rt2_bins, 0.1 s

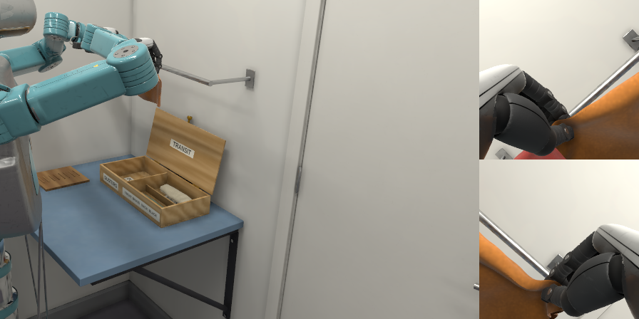R 492 39 1362, 57 17 -81, 78 22 59, 0, tips 17 39 124, 21 51 126, 5 46 124. L 449 225 1361, 59 10 -80, -79 -14 -60, 0, tips 15 -42 123, 21 -54 125, 4 -52 123. Base. Camera -52 -1382 1675, 49 80 -36, 87 -49 9

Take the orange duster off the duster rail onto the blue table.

0 128 128 123 128 128 128 255 128 128 128 128 128 128 128 128 128 127 127 123 128 129 128 255 128 128 128 128 128 128 128 128 128 128 128 128
